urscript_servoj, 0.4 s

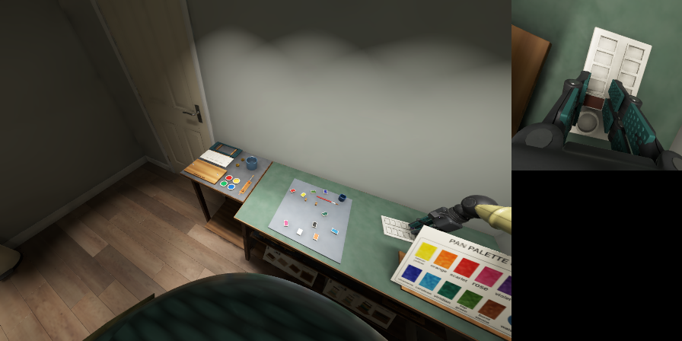R joints 89 62 64 78 114 62 -86, 769 -528 77, -1 29 -96, 100 2 -1, 29. Torso joints 776. Camera 127 29 829, 67 27 -69, 38 -93 0
servoj([1.5548, 1.0833, 1.1257, 1.3531, 1.9950, 1.0820, -1.4940])
rq_move(189)
set_torso([0.776])

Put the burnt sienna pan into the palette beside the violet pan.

servoj([1.5245, 1.0693, 1.1216, 1.3200, 2.0004, 1.0583, -1.5269])
rq_move(202)
